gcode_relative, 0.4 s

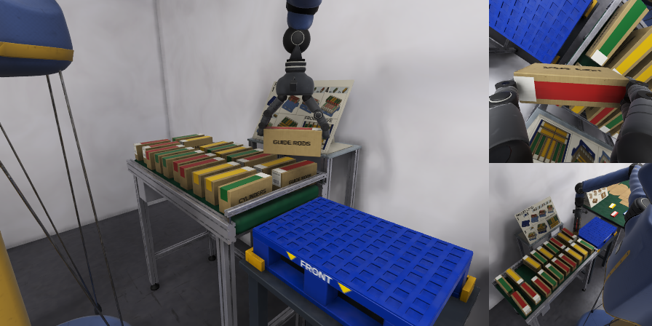R 469 -680 215, 0 1 -100, -12 99 1, 152, tips 0 -97 173, 15 100 172, -15 100 172. Base. Camera -343 -879 372, 87 39 -30, 41 -91 -2

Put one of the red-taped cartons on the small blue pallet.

G91 G1 X-59.2 Y-98.9 Z2.4 A-0.1 B-0.2 C-10.7 S152.3
